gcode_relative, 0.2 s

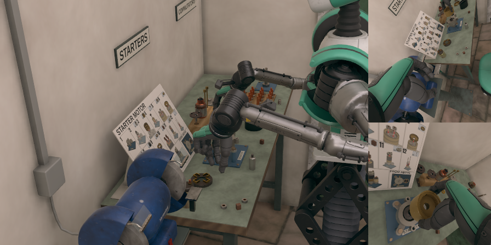R 412 -246 177, 1 0 -100, 76 -65 1, 71, tips 15 5 125, 24 90 126, 6 91 125, -10 43 56, -22 42 51. L 273 372 343, 0 -1 -100, -64 77 -1, 24, tips 15 -27 124, 23 -67 125, 6 -66 125, -10 -41 66, -21 -39 60. Base. Camera 1 1367 956, 30 -85 -44, -95 -31 -5

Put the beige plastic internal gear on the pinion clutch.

T1 G91 G1 X0.0 Y0.0 Z0.0 A0.0 B0.0 C0.0 S55.8
T2 G91 G1 X0.0 Y0.0 Z0.0 A0.0 B0.0 C0.0 S24.6
M100 (base) -1.1 9.3 -0.1
